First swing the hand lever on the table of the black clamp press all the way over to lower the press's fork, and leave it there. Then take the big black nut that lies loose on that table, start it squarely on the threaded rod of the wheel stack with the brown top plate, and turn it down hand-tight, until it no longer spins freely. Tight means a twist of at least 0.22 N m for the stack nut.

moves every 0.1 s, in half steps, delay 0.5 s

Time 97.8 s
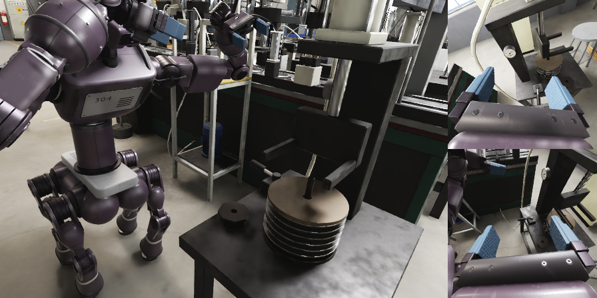C525 R469513446583537541550481415094e404544360 L527514496565533431425544450094e521554590

hold
R505512487503500499500
R513532466507500495500
R522558441511502492500
R527574424515502490500
R533582420517502489500
R540586420517502489494
R552588428515502490500
R561590433511502492489
R566586444510502494500e478552511
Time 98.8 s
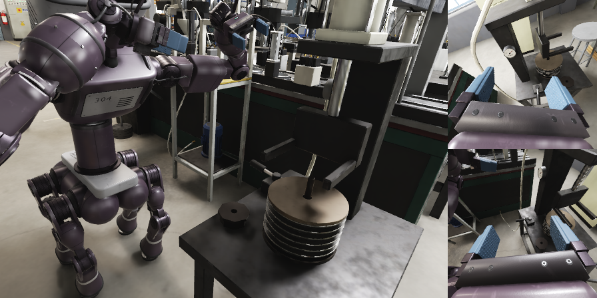C525 R473521437585532542548484414094e398553358 L528515495565533431425544450094e521554590

R567580452509502496500e475488491
R565574460507502495495e478428477
R560568459505502496500e489402474
R556566462504500497500e507402483
R554562463505500498495e523404492
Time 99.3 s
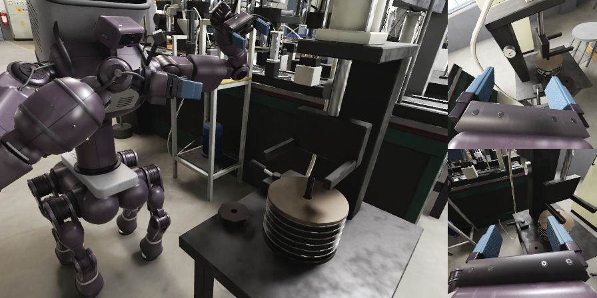C525 R485543418588519544546491412083e383578358 L527514496565533431425544450094e521554590

R550556465505502498500e535406498
R547552466504502497500e543422505
R550556465504502497494e549456510
R560570459505502498500e558500515
R572582454506502497496e567530522
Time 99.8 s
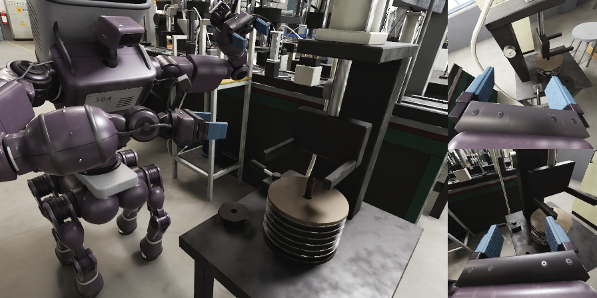C525 R501562408589513544545494411073e380564354 L528515495565533431425544450094e521554590

R575584454506500497500e574536528
R568576457506500497500e570534530
R551558468504502497500e556528527
R536540479504502497497e539522521
R520522488
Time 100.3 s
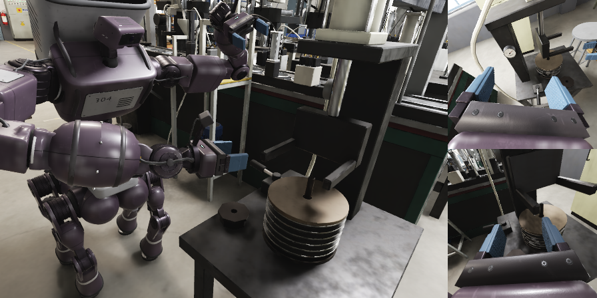C525 R515577398590508543544497410063e392550355 L527515496565533431425544450094e521554590

R511516492
R507506495
R504502497
hold
R500502500
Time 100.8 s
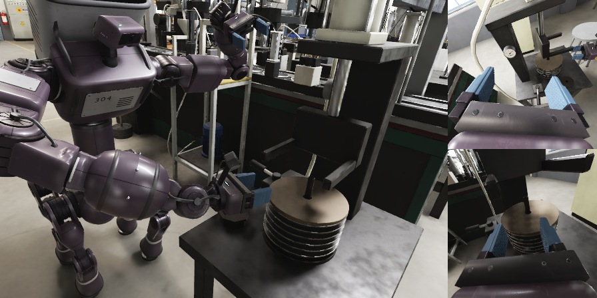C525 R529592390590503544544500410060e407557362 L527514496565533431425544450094e520554590

hold
hold
R525498509
R551496518500500500497
R572496531
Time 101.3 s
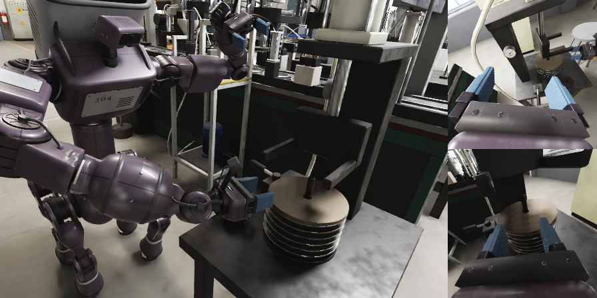C525 R530594389590504543543500410060e409558363 L527514496565533431425544450094e521554590

R575496533e571502549
R578496537e576502558
R580498538500502500494e574506564
R580502538e574510573
R579504535
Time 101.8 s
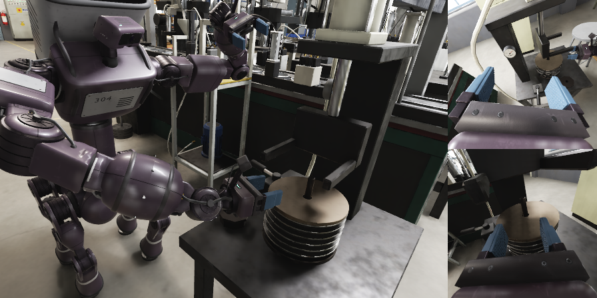C525 R537593392590504544544500410060e414558366 L528515496565533431425544450094e521554590

R576500536
R567498531498500499500
R542498520
R516500508500502500497e510520524
Re493520496
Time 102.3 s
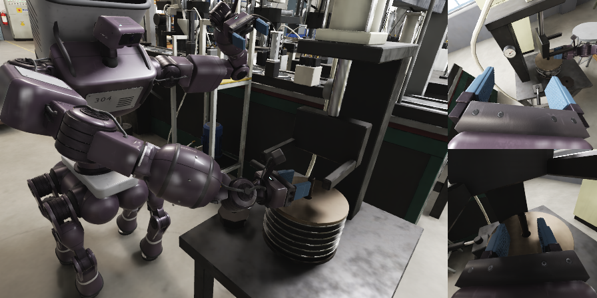C525 R557593401590503543543500410052e433560381 L527514496565533431425544450094e521554590

Re492522494
hold
R501500498e495518497
Re495520497
R500502500
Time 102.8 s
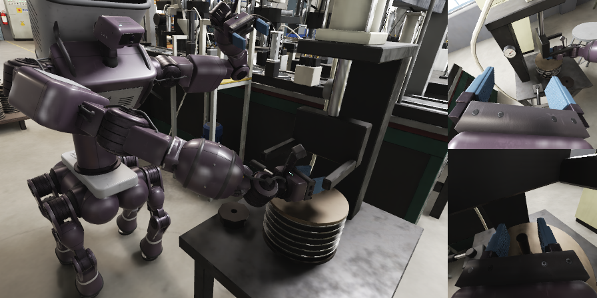C525 R568593406590503543543500410052e445564399 L527514496565533431425544450094e521554590

R509498505e508512518
R518498509e522510543
R520502513e526508553
R516500508e521502541
Re514500525
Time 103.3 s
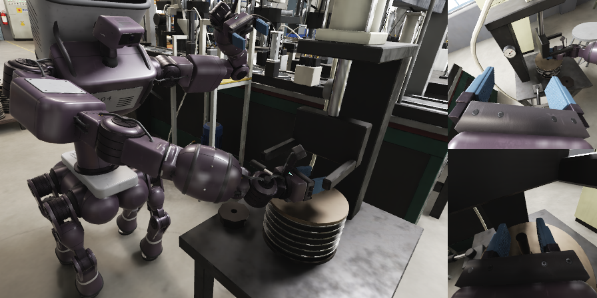C525 R568593406590504543543500410049e443569398 L527515495565533431425544450094e521554590

R504498502e508500518
Re505500512
R502502501e503502506
Re502500501
Re501500498
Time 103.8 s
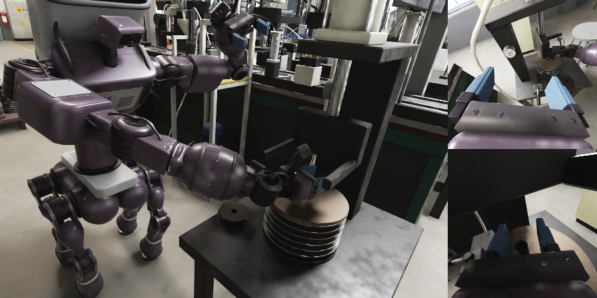C525 R572593408590503543543500410049e447571406 L527515495565533431425544450094e521554590

hold
R500502500500500500473
hold
hold
hold
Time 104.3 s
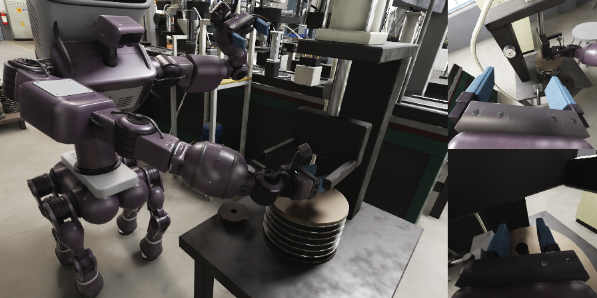C525 R572593408590503543543500410049e449571409 L527514496565533431425544450094e520554591

hold
hold
R499500502500500500477
hold
hold
R498500492
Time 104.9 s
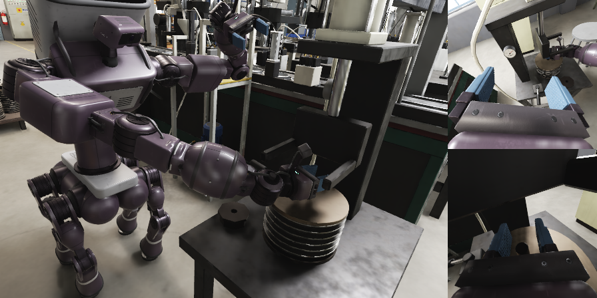C525 R572593408590503543543500410038e449571409 L527514496565533431425544450094e520554591

R494500481
R489500469
R486500458
R483502455500504500500
R477502454500512500500
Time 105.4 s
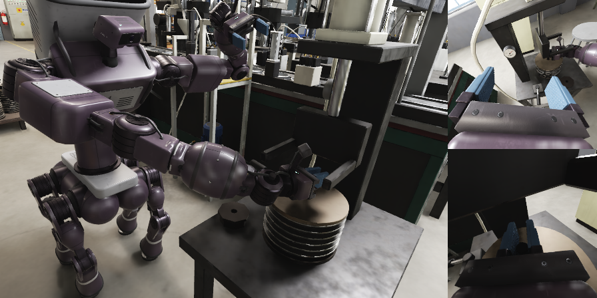C525 R572593408590503543543500410018e448571408 L527515496565533431425544450094e520554591

R471502448499518502500
R467502442499518502500
R465502438499518502500
R463502433499518502500
R465502429499520502500
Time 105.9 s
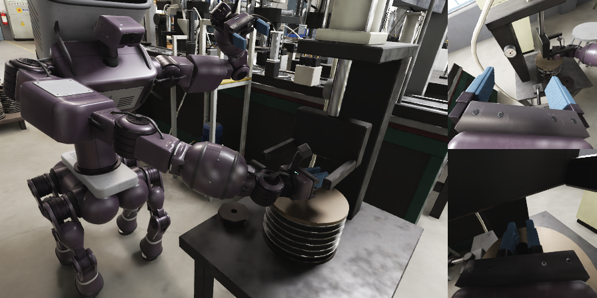C525 R572593408590503543543500410018e448571408 L528515496565533431425543450094e520554591

R466502432499520502500
R472502442499516502500
hold
hold
hold
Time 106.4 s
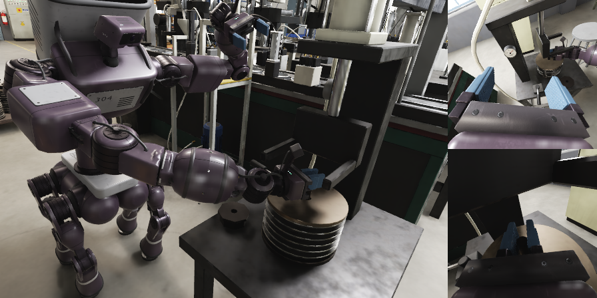C525 R569593405595502531531500405018e440574395 L528515496565533431425543450094e520554591

R481502456
R477502449
R471502444
R467502442
R467502439
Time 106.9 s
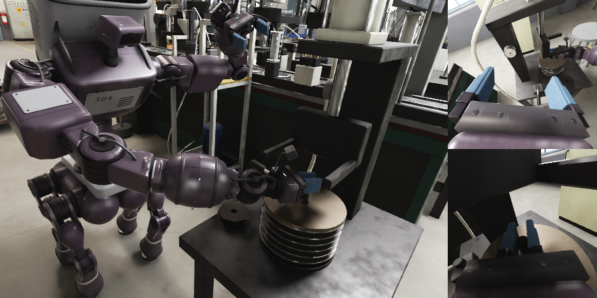C525 R566593400597502524524500403018e435578390 L528515496565533431425543450094e520554591

R467502444
R473502454
hold
hold
R492502482 L508528493499500506500
R497500496499504502532 L520558488499498515500
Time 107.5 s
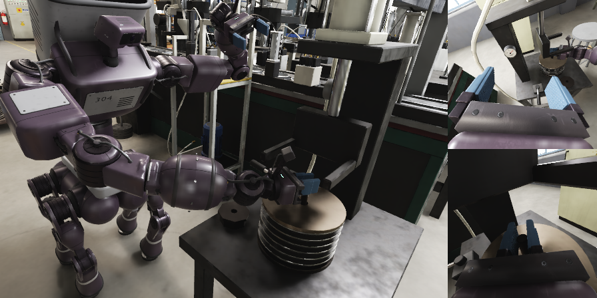C525 R563593398597502524524500403018e433578388 L528515496565533431425543450094e520554591

R498500499499504502500 L536592483498498521500
R494500499499502502537 L543608482498498526500
R470500493 L547618484496498529500
R442498485500502500534 L547618484497498530500
R410500477 L541620483497498530500
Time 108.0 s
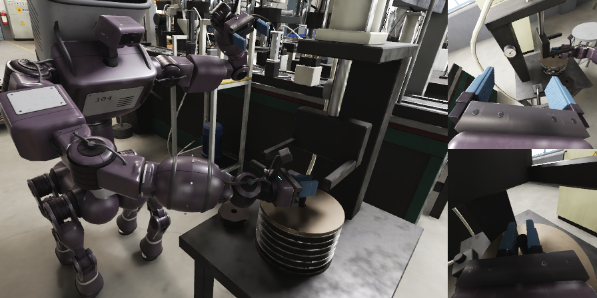C525 R562593396597502523523500403018e431578386 L528516496564534431424542450094e520555591

R391498476500500500512 L537622486497498532496e475546514
R381494473501500503500 L527624492495498531500e470548514
R382486471502504505504 L518626496497498532492e468552513
R384474470501510512500e390490442 L504628500496498534500e464556513
R389458470502516517504e397466447 L496628503496498534495e461554513
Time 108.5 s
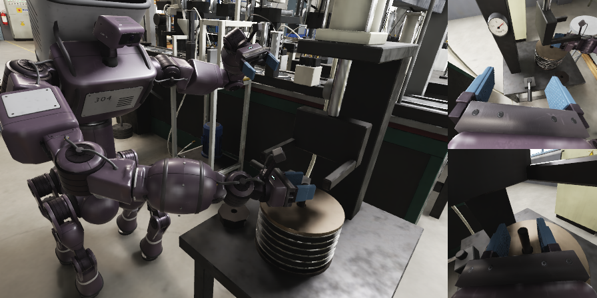C525 R556593395598503522522500402058e425581381 L539543491556546431418522448094e515570595

R392448472502520522500e405444449 L486628509496496534500
R395442471501524523504e413428456 L478626511496496534494
R394444469502524526500e416420462 L472628515497498535500
R394442469502524526504 L474622511497498532495
R394444469502524526500 L480610499498498526500
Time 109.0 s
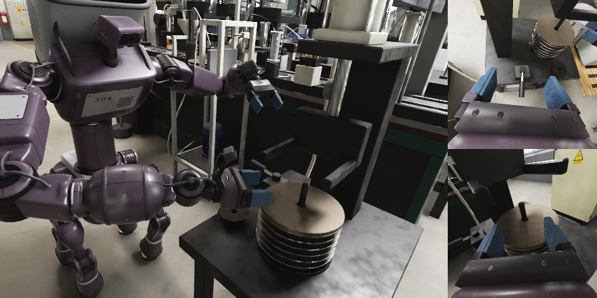C525 R527590388598507518517501402074e397584364 L545575489542558430416496446086e508583598

R393444471502524526503 L490594481499498520495
R394444469502524526500 L502576462499500511500
R394442469501524528504 L508560455500500504500
R396442470502524526500 L509544457
R400446472503524524500 L509532466500500500497
